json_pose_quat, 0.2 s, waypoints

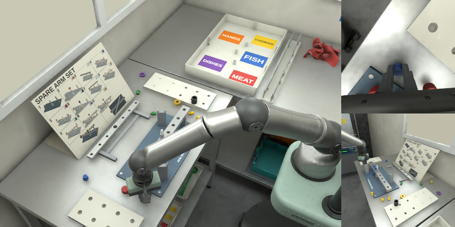R 537 418 17, 0 0 -100, 71 71 0, 16. Camera 181 891 1089, 32 -60 -73, -88 -48 0
{"arm": {"position": [0.537, 0.418, 0.017], "rotation": [0.000, -0.384, -0.923, 0.002], "gripper": 0.016}}

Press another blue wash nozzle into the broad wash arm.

{"arm": {"position": [0.537, 0.418, 0.037], "rotation": [0.000, -0.383, -0.924, 0.001], "gripper": 0.000}}
